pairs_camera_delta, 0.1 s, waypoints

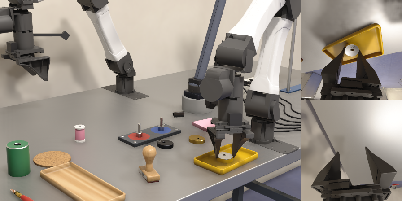R -342 -80 1550, 0 95 32, 64 25 -73, 75. L 181 129 1229, 0 99 13, 100 -1 10, 38. Camera 501, 2 -96 -29

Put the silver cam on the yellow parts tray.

R: position x=+0 y=+0 z=+0 | L: position x=-1 y=+0 z=+1 rotation rx=+0.5 ry=+0.1 rz=+0.5 grip=+15
